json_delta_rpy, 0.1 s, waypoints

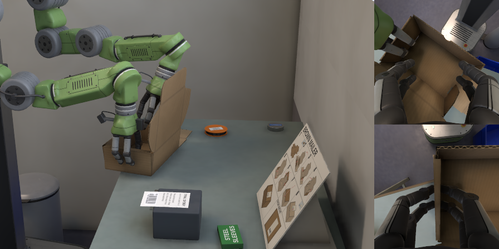R 481 -128 820, 0 0 -100, 6 100 0, 3, tips 18 -8 143, 18 11 143, -18 11 143, -18 -8 143. L 490 17 887, -28 -29 -91, -52 85 -11, 88, tips 18 52 147, 18 -52 147, -18 -53 147, -18 52 147. Base. Camera 1071 -1578 1519, -25 90 -35, 96 27 0

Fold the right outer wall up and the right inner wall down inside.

{"right": {"position": {"x": 0.6, "y": 0.6, "z": -1.9}, "rotation": {"roll": 0.0, "pitch": 0.1, "yaw": 0.0}, "grip": 0.00, "thumb": {"thumb_x": 0.0, "thumb_y": 16.9, "thumb_z": -9.8}, "index": {"index_x": 0.0, "index_y": -25.7, "index_z": -14.7}, "middle": {"middle_x": 0.0, "middle_y": -24.8, "middle_z": -13.8}, "ring": {"ring_x": 0.0, "ring_y": 26.9, "ring_z": -15.9}}, "left": {"position": {"x": -0.4, "y": -14.9, "z": -0.7}, "rotation": {"roll": -5.2, "pitch": 8.6, "yaw": 12.1}, "thumb": {"thumb_x": 0.0, "thumb_y": 0.2, "thumb_z": 0.0}, "index": {"index_x": 0.0, "index_y": -0.3, "index_z": 0.0}, "middle": {"middle_x": 0.0, "middle_y": 0.5, "middle_z": 0.0}, "ring": {"ring_x": 0.0, "ring_y": 0.4, "ring_z": 0.0}}, "base": {"forward": -0.2, "left": 0.1, "turn_left": 0.0}}
